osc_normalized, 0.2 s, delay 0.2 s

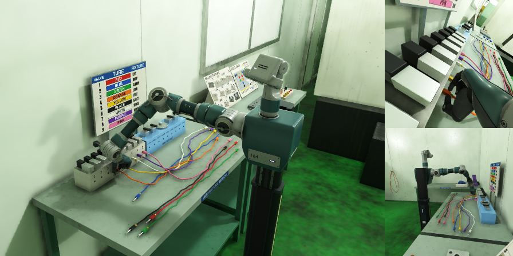R 197 -689 45, 0 -21 -98, -100 -5 1, 4, tips 17 33 107, 18 58 109, 7 45 63, -11 43 56, -22 42 51. Base. Camera 1305 349 979, -79 -44 -42, -50 86 4

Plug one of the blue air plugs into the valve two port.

[0.002, 0.106, 0.086, 0.013, 0.016, 0.240, 0.72, 0.000, -0.011, 0.000, -0.003, 0.017, -0.003, 0.000, -0.006, 0.032, 0.002, -0.005, 0.023, -0.002, -0.011, 0.015, 0.000, 0.000, 0.000]
